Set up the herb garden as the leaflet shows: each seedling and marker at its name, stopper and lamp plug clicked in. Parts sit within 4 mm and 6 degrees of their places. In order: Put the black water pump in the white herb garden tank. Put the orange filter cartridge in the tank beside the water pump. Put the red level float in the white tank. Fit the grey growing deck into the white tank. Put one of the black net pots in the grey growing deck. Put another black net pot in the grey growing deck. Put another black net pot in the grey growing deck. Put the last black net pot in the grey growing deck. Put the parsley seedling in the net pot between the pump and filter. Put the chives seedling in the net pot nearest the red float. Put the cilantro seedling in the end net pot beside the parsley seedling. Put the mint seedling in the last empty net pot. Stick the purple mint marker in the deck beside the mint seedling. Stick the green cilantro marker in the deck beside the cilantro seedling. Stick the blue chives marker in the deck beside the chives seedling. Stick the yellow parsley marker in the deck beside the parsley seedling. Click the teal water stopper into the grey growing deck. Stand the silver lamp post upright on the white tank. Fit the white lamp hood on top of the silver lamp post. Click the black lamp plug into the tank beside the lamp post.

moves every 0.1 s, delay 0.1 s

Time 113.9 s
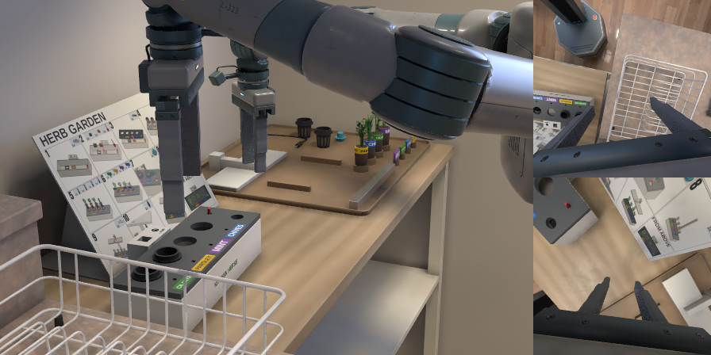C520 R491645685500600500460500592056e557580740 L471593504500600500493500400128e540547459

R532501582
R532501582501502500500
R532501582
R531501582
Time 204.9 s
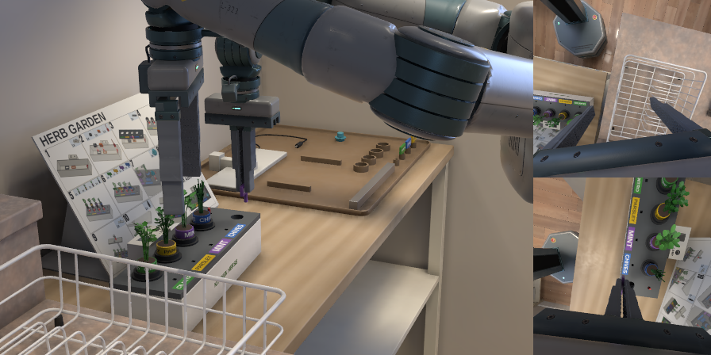C520 R487635619502600500406501535005e522552691 L471593504500600500493500400128e540547459

R466515447
R477525465
R487529481
R494523494
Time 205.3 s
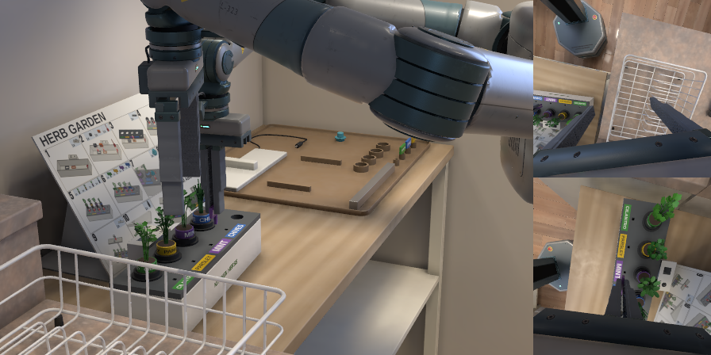C520 R473638597501600500406501534005e516557670 L471593503500600500493500400128e540547459

hold
hold
hold
hold
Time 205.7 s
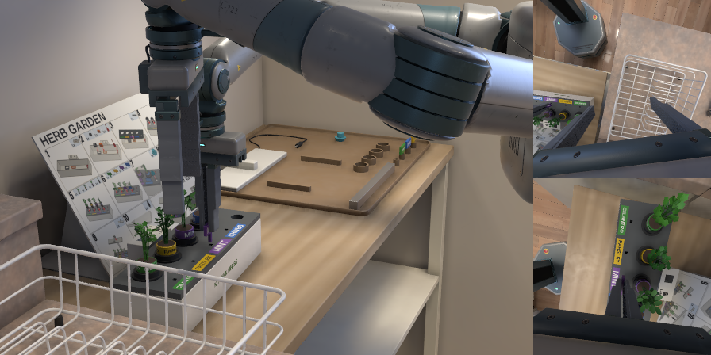C520 R472644595500600500406500534005e515561668 L471593504500600500493500400128e540547459

hold
hold
R501499503
hold
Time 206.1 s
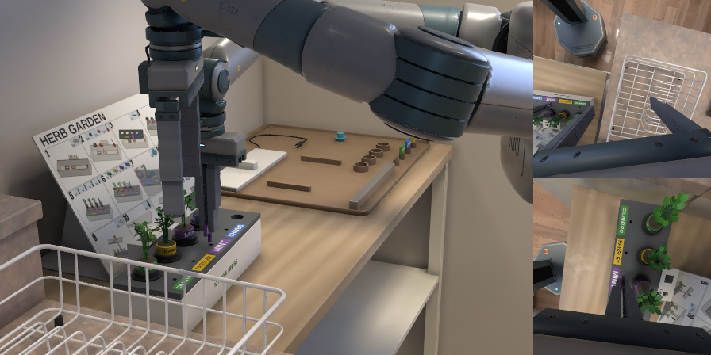C520 R472644595500600500406500534005e515561668 L471593504500600500493500400128e540547459

hold
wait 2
R502501501
R502503502
R502504502
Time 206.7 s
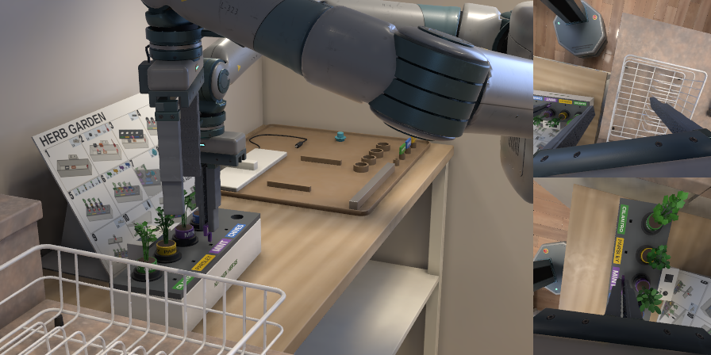C520 R472644596500600500406500534005e515561668 L471593504500600500493500400128e540547459

R501504502
R501504501
R501504501
hold
